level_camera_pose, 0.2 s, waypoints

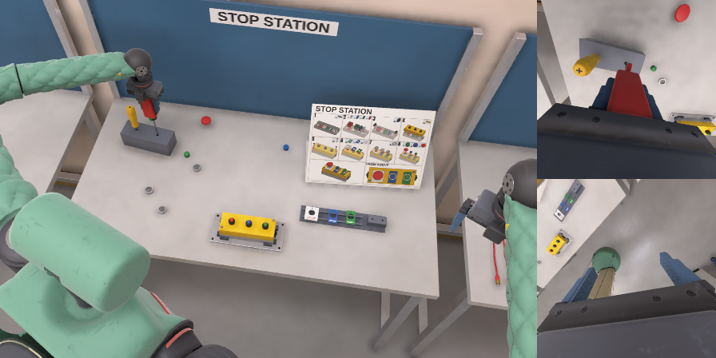R 440 874 424, 0 100 0, 80 0 -59, 110. L -390 1299 1136, 0 100 0, 96 0 -28, 42. Base. Camera 1525, 1 84 54, 100 -2 0
R610719356500600500580500441110 L403825534500600500596500472042 B500500500

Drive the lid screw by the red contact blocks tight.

L406819529500600500596500472031
